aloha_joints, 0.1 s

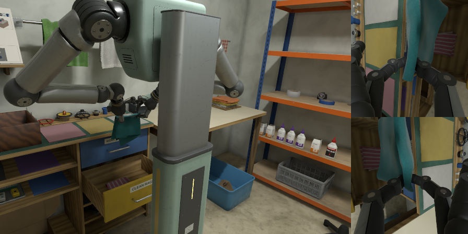R joints -19 44 -23 134 -21 -51 68, 397 -137 908, 58 33 -75, 79 -1 61, 0, tips 0 -11 144, 23 88 140, 0 7 145, -23 88 141. L joints 35 38 -92 127 9 -67 82, 396 -19 906, 56 -37 -74, -80 0 -60, 1, tips 0 10 144, 23 -77 145, 0 -8 146, -23 -87 141. Torso joints 835. Base. Camera -668 562 1286, 70 -65 -29, -67 -74 6
[0.615, 0.660, -1.603, 2.208, 0.153, -1.167, 1.434, 0.01, 0.000, 0.010, 0.144, 0.023, -0.077, 0.145, 0.000, -0.008, 0.146, -0.023, -0.087, 0.141, -0.338, 0.761, -0.407, 2.347, -0.374, -0.889, 1.180, 0.00, 0.000, -0.011, 0.144, 0.023, 0.088, 0.140, 0.000, 0.007, 0.145, -0.023, 0.088, 0.141, 0.835, 0.000, 0.000, 0.000]

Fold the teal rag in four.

[0.616, 0.662, -1.609, 2.211, 0.166, -1.168, 1.426, 0.00, 0.000, 0.006, 0.142, 0.023, -0.077, 0.145, 0.000, 0.000, 0.142, -0.023, -0.088, 0.140, -0.341, 0.760, -0.402, 2.347, -0.376, -0.888, 1.178, 0.00, 0.000, -0.007, 0.142, 0.023, 0.088, 0.141, 0.000, 0.001, 0.143, -0.023, 0.089, 0.140, 0.811, 0.000, 0.000, 0.000]
